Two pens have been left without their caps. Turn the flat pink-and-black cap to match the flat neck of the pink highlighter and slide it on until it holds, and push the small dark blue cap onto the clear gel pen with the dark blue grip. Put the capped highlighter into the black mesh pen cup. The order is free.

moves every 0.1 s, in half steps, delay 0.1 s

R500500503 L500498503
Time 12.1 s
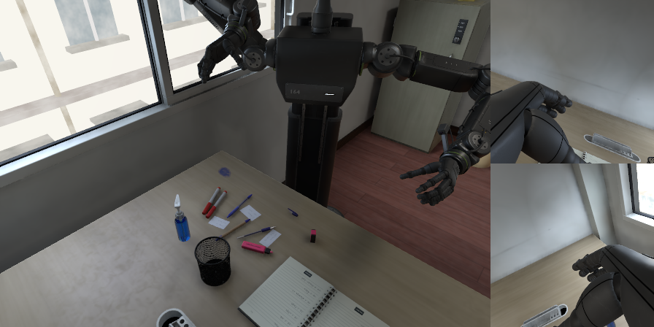C536 R482571438519551416402510483080t513490603i518589604m503590605r489590602l476588586e452535537 L590626392408539495508531595081t513510603i518411604m503411605r489410602l476412586e676601473

Lm500501500
Li498500500m500516499r500509501l500502501
Li497500500m500537488r500536496l502520506
Li496500500m501546468r502553473l505545497
Li497500500m502534464r502543457l506551473
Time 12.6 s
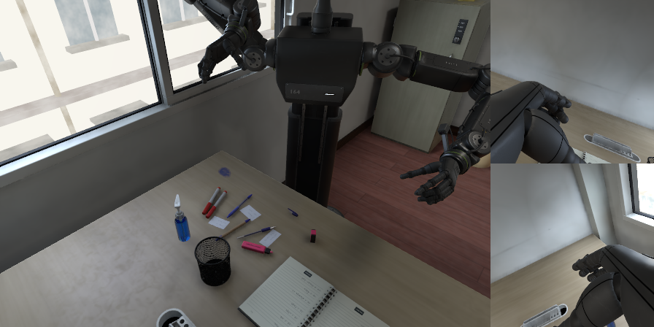C536 R482571438519551416402510483080t513490603i518589604m503590605r489590602l476588586e452535536 L590626392408539495508531595068t513510603i515411604m504449591r489448596l479436591e676601473

Lm501515474r502519463l503531461
Lm501504489l501509472
Lm500501494l500499487
Lm500500496r500499496l501499495
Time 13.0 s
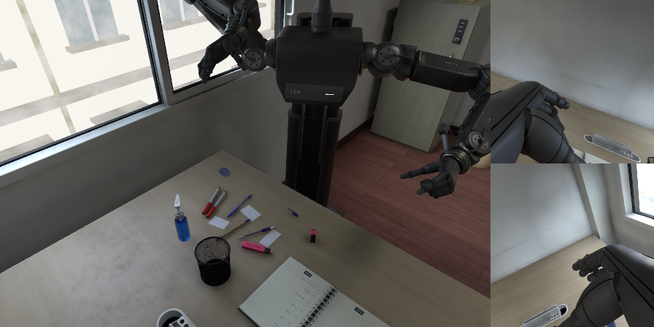C536 R482571438519551416402510483080t513490603i518589604m503590605r489590602l476588586e452535536 L590626392408539495508531595061t513511603i513411604m505464566r491467559l482468554e676601473

Rm500499500 Ll501500497
Ri498500500m500484499r500491501l500498501 Lr500500498
Ri496500500m500463488r500464495l502480506 Lr500500499
Ri496500500m501454468r502447472l505455497
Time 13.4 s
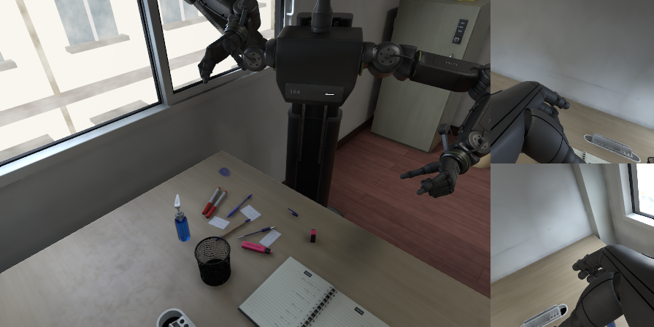C536 R482571438519551416402510483080t513490603i517589604m503579605r489583603l477586587e452535536 L590626392408539495508531595061t513511603i513411604m505463562r491467556l482467550e676601473

Ri497500500m502466464r502458456l506449473
Rm501485474r502482464l503469461
Rl501491472
Rm500499494l500501487
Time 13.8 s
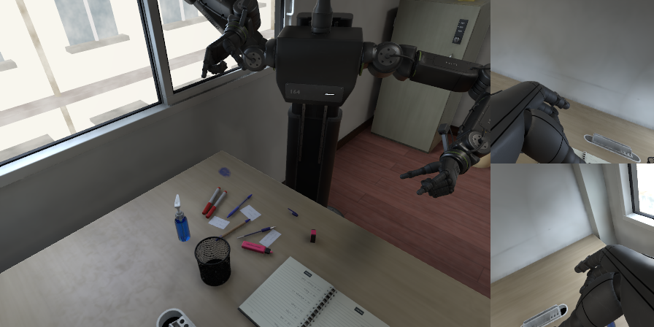C536 R482571438519551416402510483061t513490603i513589604m505537567r491533561l482532558e452535536 L590626392408539495508531595061t513511603i513411604m505463562r492466556l482467550e676601473

Rr500500496l501501495
R497502503501500493500t500506501i500495501 L496502504t500494501i500505501
R495506506502502480500t500509500i500490498 L493504507500502497500t500491500i499510498
R490514507503504465500t500511495i500488493 L489508512500504494500t500489495i500513493
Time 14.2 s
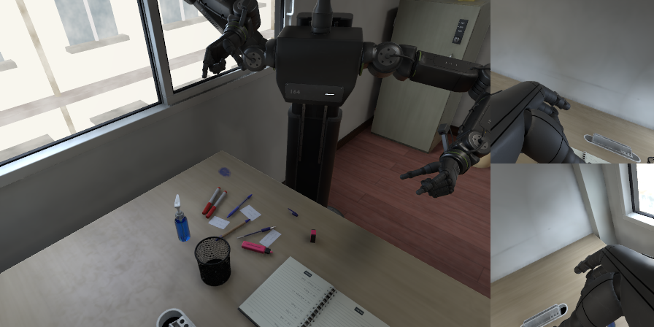C536 R482572438520551416402511483055t513493604i513585605m505536563r491533556l482533550e452535536 L590626392408539495508531595055t513507604i513415605m505463562r492466556l482467550e676601473

R486522509506506447500t500513488i500487487 L485512516500506492500t500487488i500513486
R486528509507506438500t500511487i500489489 L481516520500506492500t500489487i500511489
R486530509508508430500t501511491i501490494 L478518520498508490500t501489491i501510494
R486528509506508429500t501511496i501490498 L477518522498508490500t501489496i501510499
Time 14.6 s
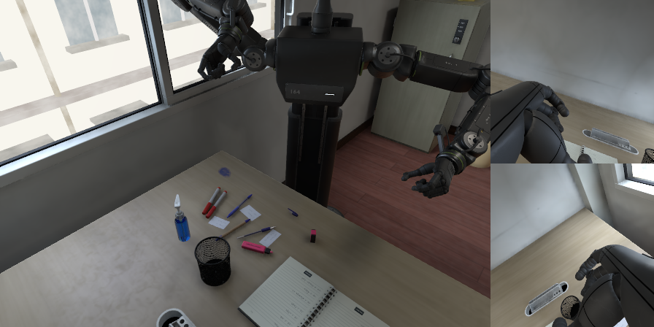C536 R480575438531546417408537487030t513509593i513568592m505536563r491533556l482533550e447541538 L588628394410543498512531594031t513491592i513432592m505463562r492466556l482467550e675601473

R486524509506508429500t501510499i501492500 L478518520498508490500t501490499
R489520506505508428500t501509500 L479518522501508490500t501491500i501505500
R490512505502508428500t500503500i500499500 L481518520501508490500t500498501i500501500
R493506502499508428500t500500499i501495498m500500498r500500498l500500499 L481518520500508489500t500500499i501505498m500500499r500500499l500500499
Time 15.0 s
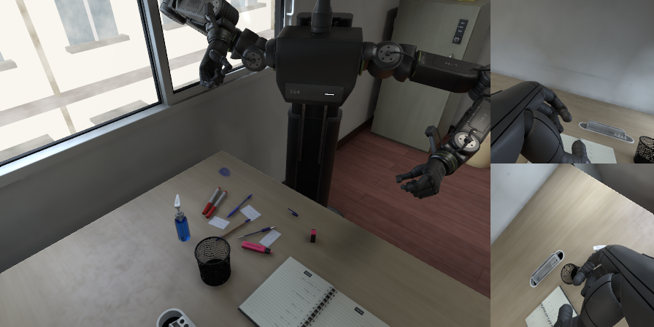C536 R479578439543534416429570492014t514521591i514559592m505536563r491533556l482533550e439551540 L584632397412547501518530594014t514479591i514441591m505464562r492466556l482467550e675602472

R493500499498508429500t499496500i500498500m500500499r500500499l500499500 L479518519498508490500t499504499i500502500m501500500r500499500l500499500
R494496497498508429500t500502500 L478518520498508490500t500498500l500500501
R497494497496508428500t500506499i500495499l500500499 L478518520500508492500t500494499i500505499m500500499r500500499l500500499
R496492496495510429500t501513496i502488495m500500498r500500498l500500498 L481518520501508490500t501487496i502512495m500500497r500500497l500500498
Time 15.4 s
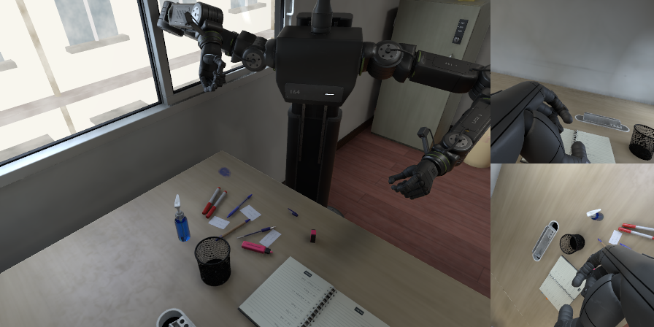C536 R478578439549515414461592494013t514521590i514557591m505536562r492533555l482532550e434562542 L581635400415552505523529593014t514480590i514444591m506464562r492466556l482467550e674601470

R491492495495510429500t500499500i500499500m500500501r500500501l500500501 L481518520500508489500t500499500i500499500m499500500r500501500l501500500
R484490493495512429500t500497501i499505502l500500501 L481520520500508489500r500500501l500500501
R479486491495512429500t500495502 L478520520500508489500i499493503m500500502
R476484488495514429500 L478520520501508490500
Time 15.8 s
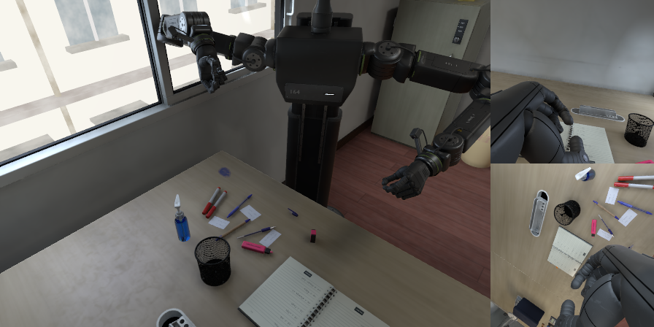C536 R477576437546494411498600493009t514524590i515554591m505536562r492533556l482533550e431572544 L578638403418557508529528592009t514476590i515445591m505464562r492466555l482467550e673600469

R474482487494514431500 L479518519500508492500
R474482487494514431500 L481518520500508492500
R471484487494514431500 L481518520498508490500
R468486487494516431500 L478518520500508489500
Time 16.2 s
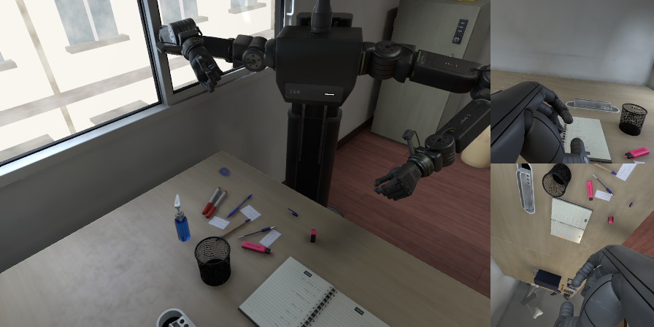C536 R472573435533476409534593488011t514523590i514556591m505536563r492533556l482533550e429581545 L575641406421561512534526590011t514477590i515444592m505464562r492466555l482467550e672599466

R463490484495518429500 L479518519500508489500
R458496483497518431500 L479518519501508490500
R454502482498518429500 L482518519501508490500
R450506480499520431500 L481518520501508490500
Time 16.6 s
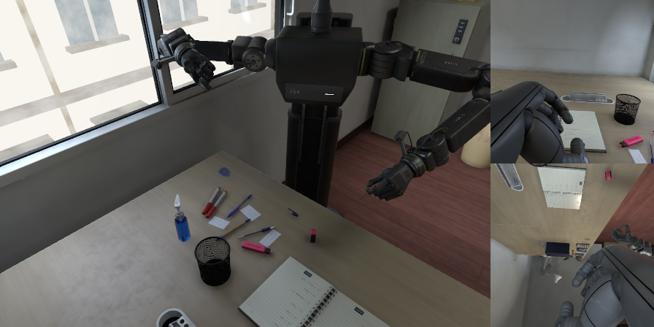C536 R466571432514465407565574482011t514523590i514556591m505536563r492533556l482533550e429587546 L571644408426565515539524589011t514477590i515444592m505464562r492466555l482467550e670597463

R448508479499520431500 L481518520498508490500
R448510479501520432500 L479518519498508490500
R448514479501520432500 L479520519498508490500
R457516481504518440500 L482516516500506492500
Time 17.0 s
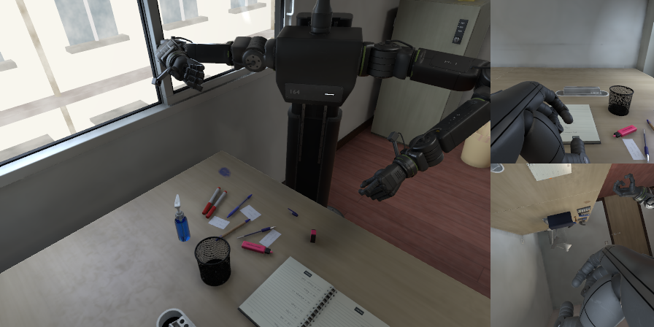C536 R456573428487465407587541473011t514523590i514556591m505536563r492533556l482533550e429591546 L568648412430569518545522587011t514477590i515444592m505464562r492466555l482467550e667593458

R467516485504514455500 L488512513501504493500
R479516491503510467500 L490508510500504494500
R486514495502508477500 L495506509
R487514496502506480500e497496500 L496504507500502497500
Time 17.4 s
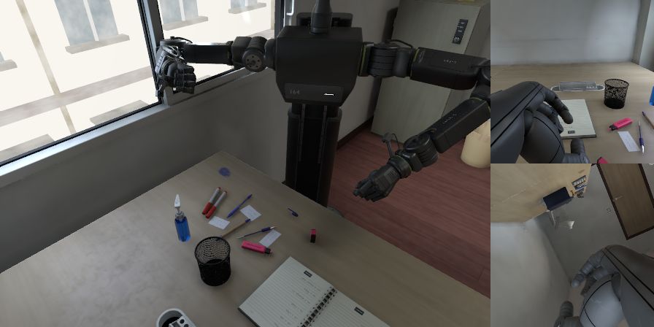C536 R451575425475471408592522468011t514523590i514556591m505536563r492533556l482533550e429591546 L566650413433572520547521586011t514477590i515444592m505464562r492466555l482467550e666591456

R484514496502506480500 L496504507500502497500
R484514496504508479500 L493504507500502497500
R479528491506510467500 L490510510500504494500
R470540483510514454500 L486512515498506493500
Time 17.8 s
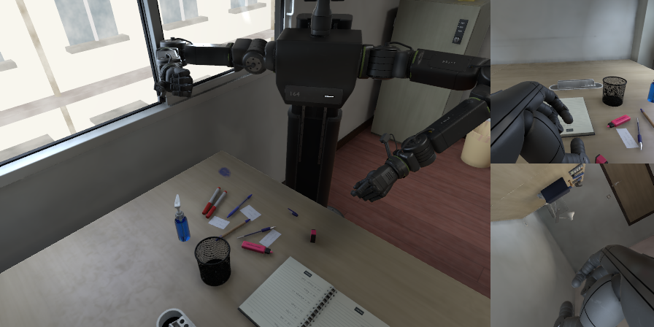C536 R448578424468475408593513465011t514523590i514556591m505536563r492533556l482533550e429592546 L565651414434573520548520585011t514477590i515444592m505464562r492466555l482467550e664590455

R462552476512518443500e495516485 L482514516500506492500
R460560473512520435500e499480480 L481516518500508492500e477486475
R465566473512520432500e499426475 L479516519501508490500e474486470
R474584475515520426500e503380462 L481520520500508489500e475490468
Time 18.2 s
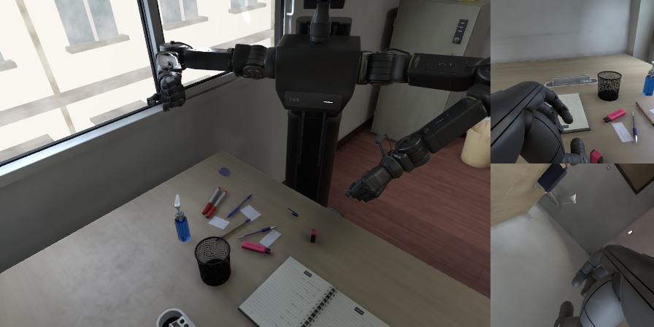C536 R441586420455492411589492456011t514523590i514556591m505536563r492533556l482533550e428594543 L562653416438575522552518583011t514477590i515444592m505464562r492466555l482467550e661588452

R489594476519516424500e499426458 L481522520500508489500e472490471
R499598477523516431500e499452452 L481522520498508490500e467488471
R502606477529516434500e498486449 L481520520500508492500e470486474
R506608476532516437500e501486441 L478518520500508492500e465488473
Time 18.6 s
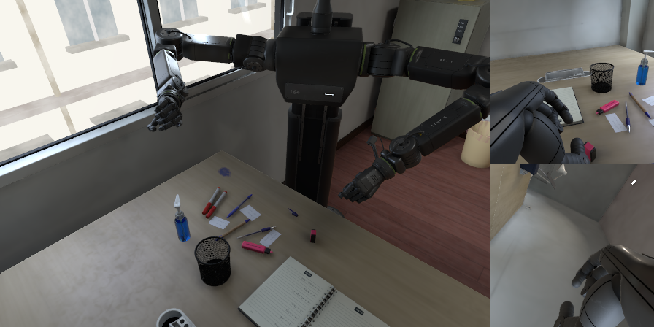C536 R439601416449521416575464445011t514523590i514556592m505536563r492533556l482533550e428582538 L559657420444579525557515581011t514477590i515444592m505464562r492466555l482467550e657587448

R513610477535514437500e502488439 L479516519498508490500e467488474
R525610479536514438500e505492436 L481518520500508489500e465488473
R542612485539512441500e509482429 L481518520500508489500
R556612490542510444500e512480426 L481518520501506490500
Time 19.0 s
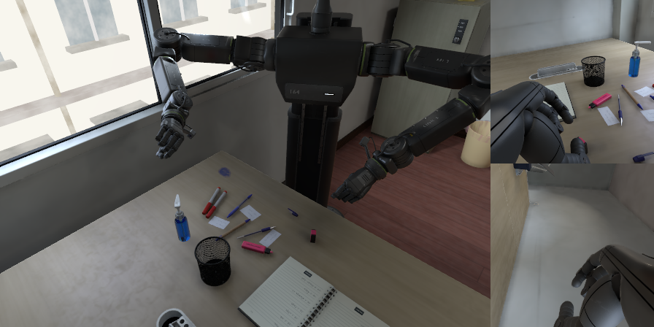C536 R441620412455552427556452432011t514523590i514556592m505536563r492533556l482533550e428580529 L556660422449582527561512578011t514477590i515444592m505464562r492466555l482467550e652585444

R571614495546506445500e515484423 L481518520500506492500
R578614496548504446500e515498423 L479518519500508492500
R585612500549502448500e516510425 L478518520498508490500
R591608506551502449500e518514423 L478518520500508489500
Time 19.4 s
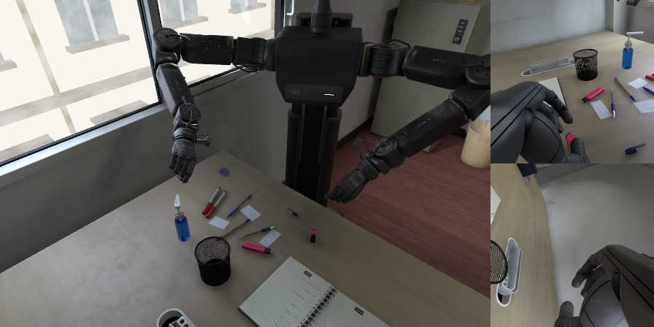C536 R452639412473579444539456419011t514523590i514556591m505536563r492533556l482533550e430578518 L553663425454584529564509576011t514477590i515444592m505464562r492466555l482467550e647583440

R599600514551498452500e525502421 L478520520500508489500
R607590524552496456500e531488417 L479518519500508489500
R614580531554492460500e541478412 L481518520500508492500
R616574535555490462500e550470407 L481518520500508492500
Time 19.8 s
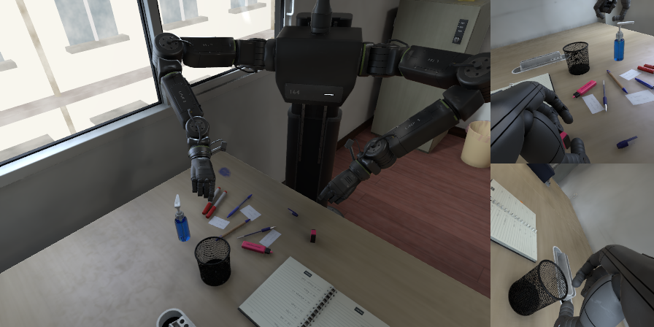C536 R470657415498596472530474408011t514523590i514556592m505536563r492533556l482533550e435578502 L549667429462587531568504573011t514477590i515444592m505464562r492466555l482467550e638581436

R610564535551490466500e558472406 L482518519500506492500e466502484
R599556532546492469500 L484516517500506492500e467504485
R580546526536492476500 L486512515
R563536521529494481500 L489508512500504494500
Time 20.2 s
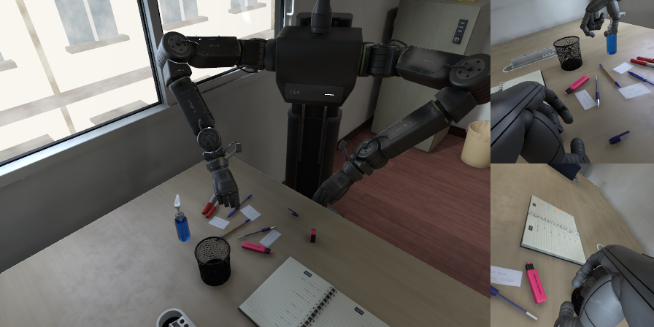C536 R487667420517599498532493405011t514523590i514556592m505536563r492533556l482533550e443575489 L547670431466589532571501570011t514477590i515444592m505464562r492466555l482467550e633581433

R544524517521496487500 L492506509
R529516513514498491500
R517508508
hold
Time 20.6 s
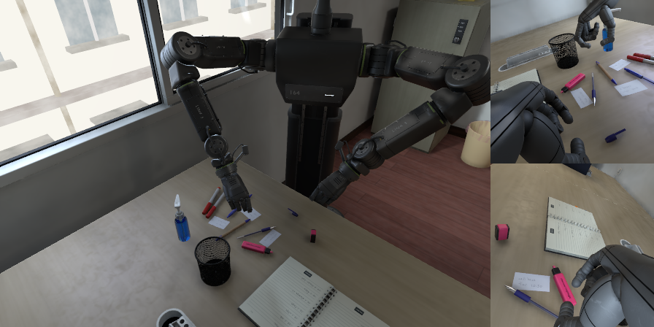C536 R493671423523597508533500406011t514523590i514556592m505536563r492533556l482533550e448573483 L546671432468589532572500570011t514477590i515444592m505464562r492466555l482467550e631581433

hold
hold
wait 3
L502498504
hold
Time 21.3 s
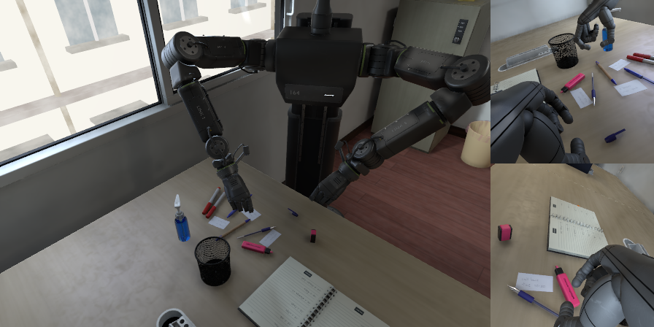C536 R493671423523597509534501406011t514523590i514556592m505536563r492533556l482533550e449573483 L546671432468589532572500570011t514477590i515444592m505464562r492466555l482467550e631581433

hold
hold
R509516503 L490516507
R520534502 L478534512
R533558503 L462556520
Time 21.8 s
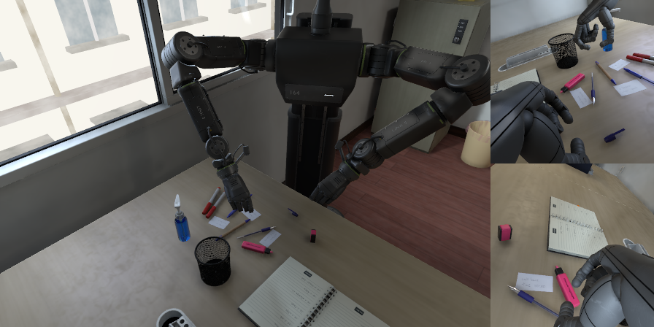C536 R494672423523597509534501406011t514523590i514556592m505536563r492533556l482533550e449575482 L545672433468589532572500570011t514477590i515444592m505464562r492466555l482467550e630583432

R540572502 L451570523
R545582501 L446580526500498500500
R550588500 L444584527
R548590496 L451578526
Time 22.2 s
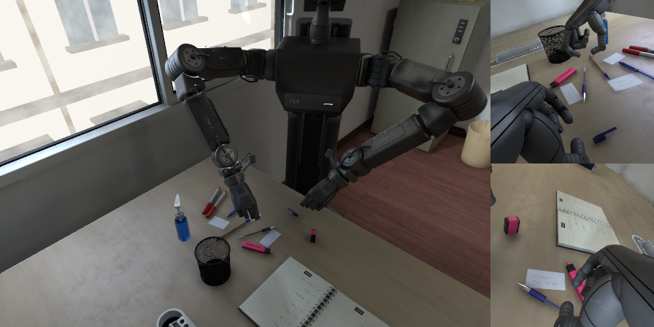C536 R498680423522597509533501406011t514523590i514556592m505536563r492533556l482533550e451582481 L539681435468589532572500570011t514477590i515444592m505464562r492466555l482467550e624592431

R545590490500498497500 L458570521500498500500
R536586485 L474558514
R531578482 L483548509
R525566479 L493534504
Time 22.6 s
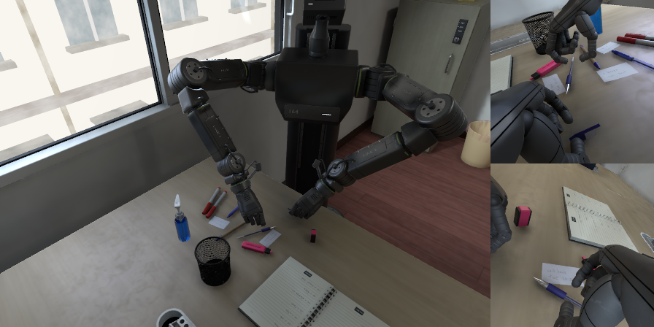C536 R502689425523597506533498406011t514523590i514556592m505536563r492533556l482533550e451592481 L532693439468589532571500571011t514477590i515444592m505464562r492466555l482467550e617605429

R521554481 L497524503
R518538484504498501500
R514524488
hold
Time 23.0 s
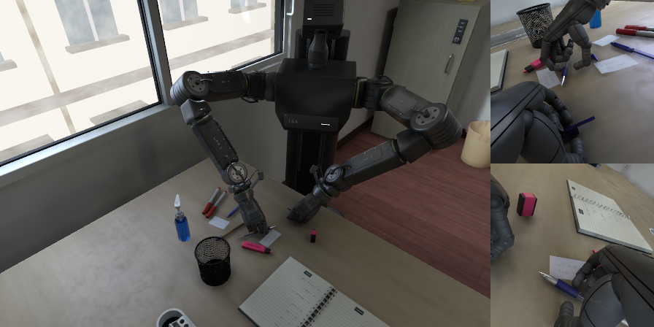C536 R504697424523597507533499406011t514523590i514556591m505536563r492533556l482533550e451602481 L531698439468589532571500571011t514477590i515444591m505464562r492466555l482467550e616610429

hold
hold
hold
Rt500499501i500501501 Lt500501501i499500500
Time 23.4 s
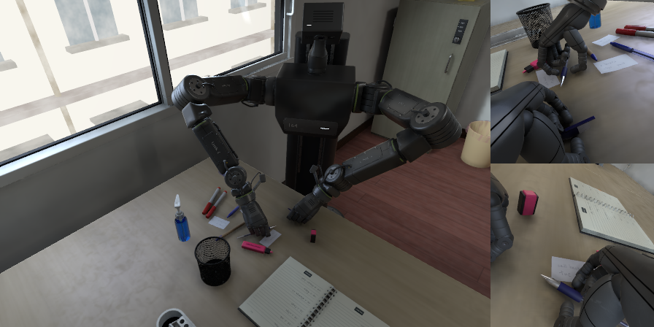C536 R505698423523597509534500406010t514523590i515555591m505536563r492533556l482533550e451604481 L531698439468589532571500571011t514477590i515444591m505464562r492466555l482467550e617610430

Ri500502501
hold
Rt500502501i500499501 Lt500498501i500502501
Rt500504501i500496501 L501504501499498501500t500496500i500504500
R500506503 L503504503i500505500
Rt500504500i500495500 Lt500496500i501505500
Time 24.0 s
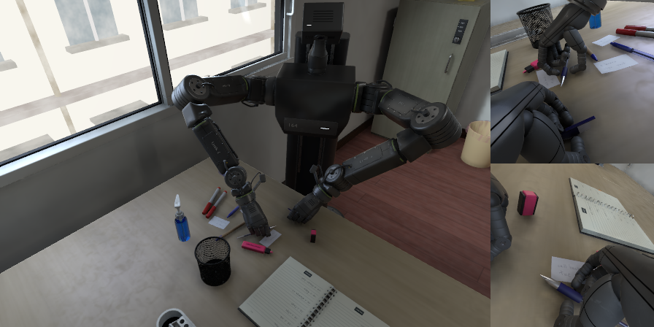C536 R506698423523597509534500406007t515525590i515553591m505536563r492533556l482533550e451604481 L531698439468589532570500571007t515475590i515447591m505464562r492466555l482467550e617610430

Ri501495500 Li501505500
Li501505500
Rt500502501i501496501 Lt499498500i500505500
Rt500502501i500496501 Lt500501500i500501500
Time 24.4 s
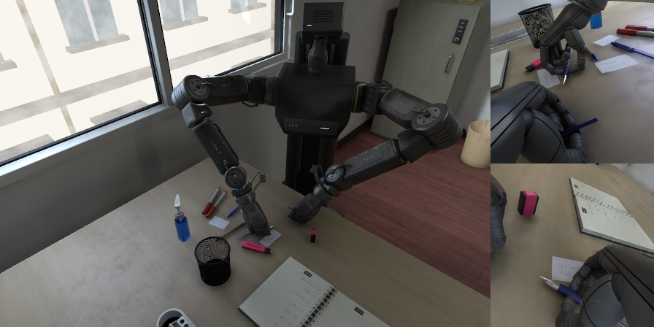C536 R506698423523597509534500406002t515527590i516549591m505536562r492533556l482533550e451604481 L531698439467589531570501571002t515473590i516452592m505464562r492466555l482467550e617611430

Rt500500501i500498501 L500502500t500498499i501503498m500500499r500500499l501500499
R499502501t500501499i500498498m500500499r500501499 L500494500t500494497i501506496m500500497r500500497l501500498
R499496501t500504498i500496497m500500498r500500498l501500498 L500482500t500493497
R499482501t500507497i501493496m500500497r500500497 L499462501i501506497m500500497l500500498e496458499
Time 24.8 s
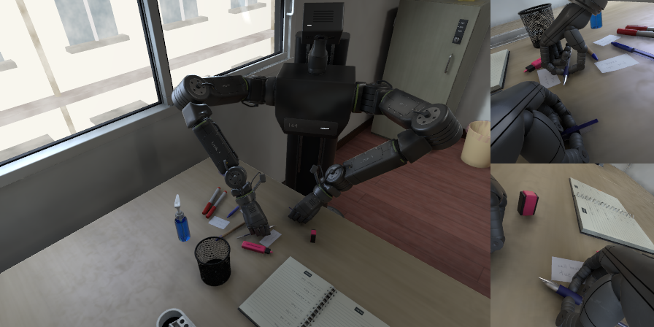C536 R506698423523597509534500406001t515528590i516547591m505536562r492534555l482533550e451604481 L531697439467589531570501571001t515472589i516454591m505464560r492466553l482467549e617611430

R500468503i501494497l501500498 L500442503499498499500t500496499i500503499m500500497r500500498l500500498e497444494
R502452504499500499500t501505498i501495498m500500497r500500498l501500498 L500426500489492498500t500497500i500503500r500500498e504446493
R502444504497502497500t501503499i501497499r500500498 L499420499477484498500t500497499m500500497r500500498l500500498e515466492
R501438501493504490500m500500497r500500498l500500498 L497432492465474497500t501496499i501504499r500499498e514498494
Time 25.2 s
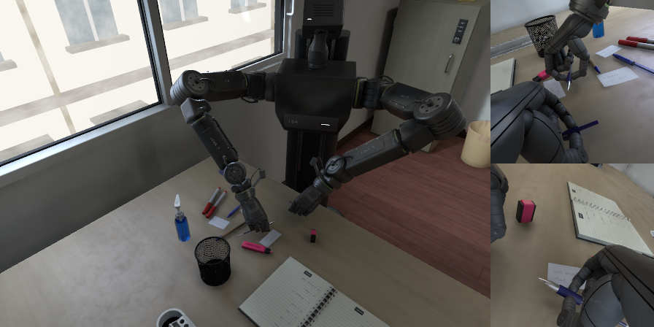C536 R505693423523597508534500406000t515528590i516546591m505536558r492533552l483533547e451600481 L531689439467590528569502573001t515472590i515453592m506464557r492466551l482467546e617603431

R503440503488506483500i500497499r500500498l500500498 L497446489452466496500m500499498l500499498e512550487
R502452504482510478500m500500498 L495460487445462495500t501495498i501505497
R503464506479510472500 L493464487445462495500t500494498i501506497r500499499
R503478506481508477500 L495472490455468496500t500493497m500500499r500499498l500499499
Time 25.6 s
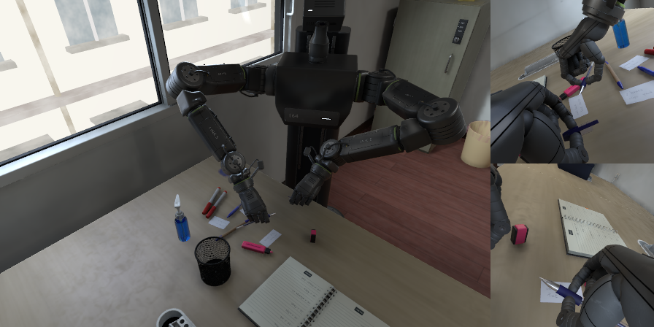C536 R506684423533595499529489405000t515528590i516546591m505536556r492533550l482533545e446596486 L530680436467594495554522581001t515472590i516454592m506463554r492465549l482466544e617608429

R504486504487506482500m500501499r500501499l500501499 L496480493466476498500t500492496i501507496
R506490503491504486500 L497488497476484499500t501492496i501508495m500500499l500499499
R506492503493504490500 L499490499482488499500t501491496r500499499
R503494503494502492500 L499492499484490499500t501494497i501506496m500499499
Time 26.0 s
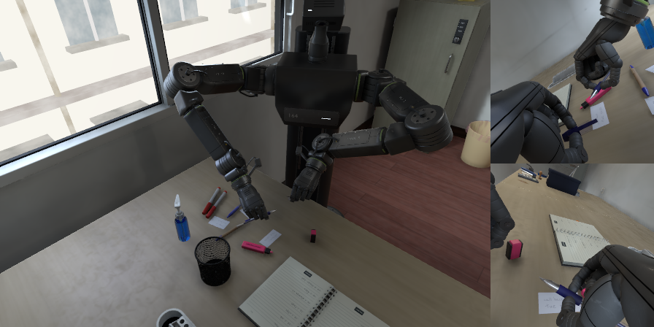C536 R507682423541591492525481405001t515528590i516546591m505537555r492534549l482534544e445596487 L529677434470593477545535582001t515471590i515454592m506463553r492464547l482465543e610611428

R503494503494502492500r500501499 L472488521490496505500t501496498i501504498
R503494503494502492500 L461482527490498507500m500500501e361388523
R503494503494504492500 L487486502484490502500t500496498r500501501l500501501
R502492504490506485500 L512486478469478495500t500495498i501505498
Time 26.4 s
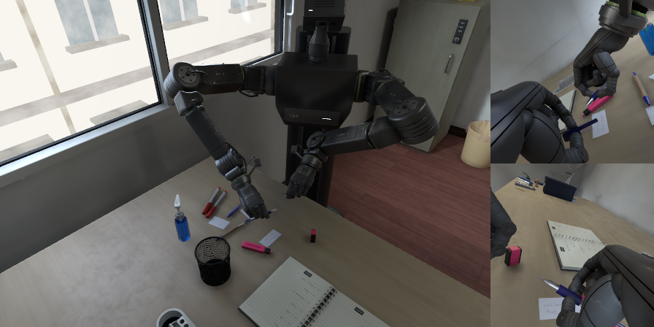C536 R507681423545589489523477405001t515528590i516546591m505537555r492535549l482534544e444597488 L525675436468590471542541581001t515472590i516454592m506462554r492464547l482465543e593598431

R500498503500500500500 L500498503500500500500t500494497i501506497r499500500e428420545
Lm500500499l501500499e572564464
Re508488488
R510502495 L508502497l500499499
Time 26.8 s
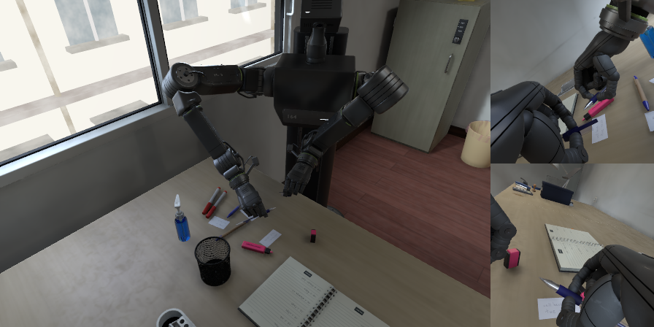C536 R506680423546588488522476406001t515528590i516546591m505537555r492535549l482534544e444597488 L524675438469590470542542581001t515472590i516454592m506462554r491464548l482466543e582588437

hold
Lt501494498i501505497
R497492506 L499494504t501496498i501504497
R501482501e500486500 L501482501m500500501l501501501e504486498
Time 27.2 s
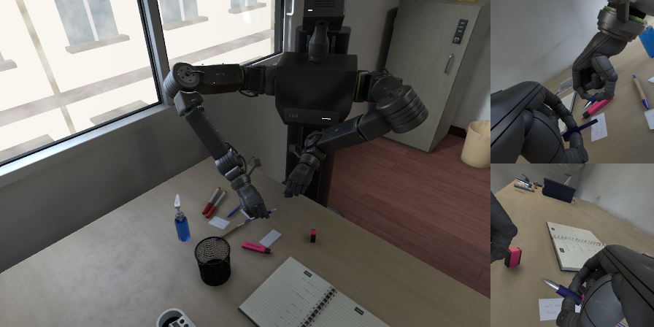C536 R507681423545589489523477405001t515528590i516546591m505537555r492535549l482534544e445596488 L525675437468590471542541581001t515472590i516454592m506462553r491464547l481465543e593597431

R503464500e500468500 L503464500i500504498r500500501e504468498
R503446500e500450500 L503444500e504450498
R501430501e500438503 L503430503e506436500
R503430503e500436503 L503430503e504434501
